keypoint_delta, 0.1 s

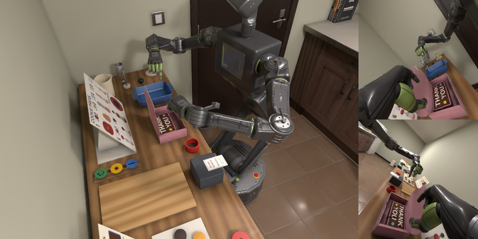R -140 720 1101, 6 87 -49, 12 -49 -86, 29, tips 15 17 124, 15 77 125, 6 43 74, -10 40 66, -22 39 60. L -47 715 822, -26 86 43, 43 50 -75, 29, tips 15 -16 124, 15 -77 125, 6 -44 74, -10 -40 66, -21 -39 60. Base. Camera 942, -4 68 73, 100 6 0

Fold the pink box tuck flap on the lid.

R491502500505499494504490489t500500500i500500500m499500500r500500500l500500500 L495501496497495510499497501t500499500i500499500m500500500l500500500 B500500500
